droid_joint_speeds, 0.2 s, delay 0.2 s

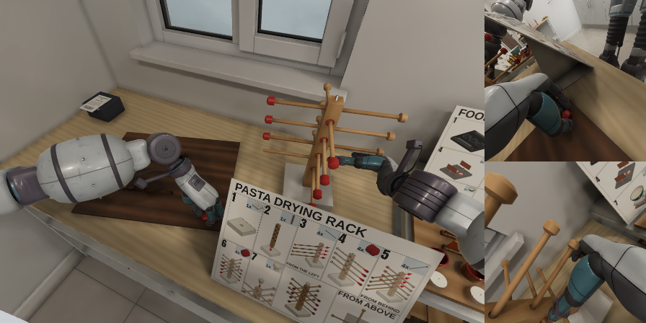R joints 71 57 -71 116 21 -44 156, 740 -137 166, 45 81 -38, 67 -59 -46, 119, tips 22 -13 152, 30 130 154, 6 130 155. L joints 54 61 -53 111 95 -66 -68, 510 240 30, 0 0 -100, 19 98 0, 22, tips 22 -37 153, 34 -79 155, 9 -79 154. Torso joints 484. Base. Head 17 48. Camera 189 23 686, 64 19 -74, 29 -96 0

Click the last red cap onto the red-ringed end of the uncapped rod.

[0.00, 0.00, 0.00, 0.00, 0.00, 0.00, 0.00, 0.00, 0.000, 0.000, 0.000, 0.000, 0.000, 0.000, 0.000, 0.000, 0.000, 0.00, 0.00, 0.00, 0.00, 0.00, 0.00, 0.00, 0.90, 0.000, -0.015, 0.000, 0.000, 0.015, 0.000, -0.001, 0.021, 0.000, 0.000, 0.000, 0.000, 0.00, 0.00, 0.00]
